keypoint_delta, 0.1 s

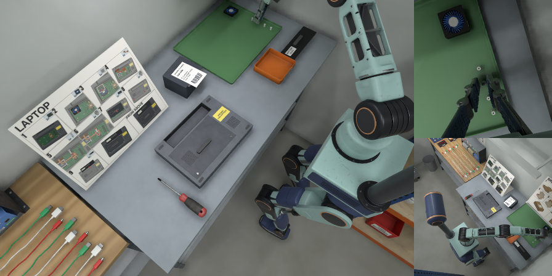R 241 847 1043, -15 98 13, 65 0 76, 17. Base. Camera 884, 0 89 45, 100 0 0

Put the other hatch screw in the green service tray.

R500490500497500496503500504 B500500500
